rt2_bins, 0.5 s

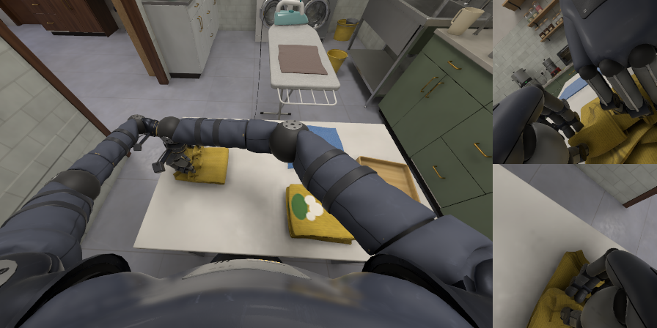R 441 218 47, -2 -41 -91, 21 89 -40, 13, tips 15 33 124, 21 61 126, 4 61 125, -12 61 121, -28 63 109. L 560 214 48, -2 -57 -82, 4 82 -57, 13, tips 15 -33 124, 21 -61 125, 4 -61 125, -13 -60 122, -28 -62 109. Base. Head 0 57. Camera 120 0 592, 54 0 -84, 0 -100 0

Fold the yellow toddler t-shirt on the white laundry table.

0 126 124 130 128 128 128 189 128 125 128 128 133 128 128 133 128 128 133 128 128 133 128 128 123 131 128 128 128 183 128 131 128 128 123 128 128 123 128 128 123 128 128 123 128 128 128 128 128 128
